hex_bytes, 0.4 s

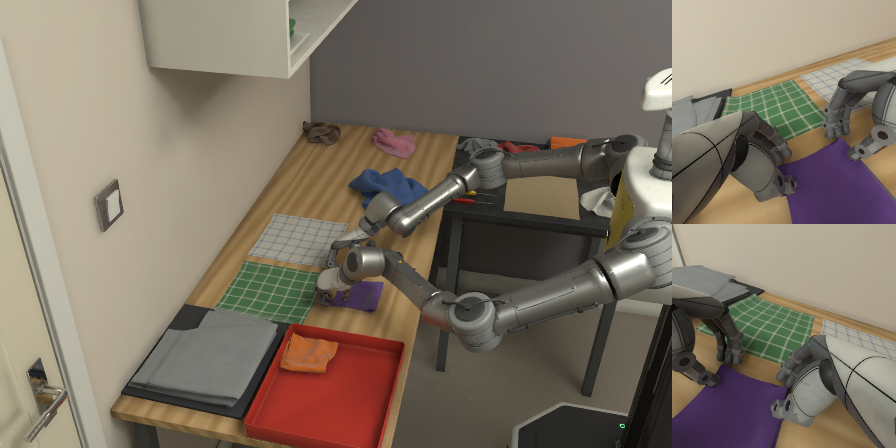R 26 1168 1602, -3 93 -36, -97 7 24, 27, tips 15 29 134, 25 72 135, 6 72 135, -11 73 132. L 3 1170 1504, 15 93 33, 97 -7 -24, 27, tips 15 -29 135, 25 -72 135, 6 -73 136, -11 -72 132. Base. Camera 1195, 0 53 85, 100 0 0

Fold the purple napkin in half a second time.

8028967F973F7F67B2BBF8008008008008008008008008008008008007FA76E7F78D97F0855BB1800800800800800800800800800800800800800800800
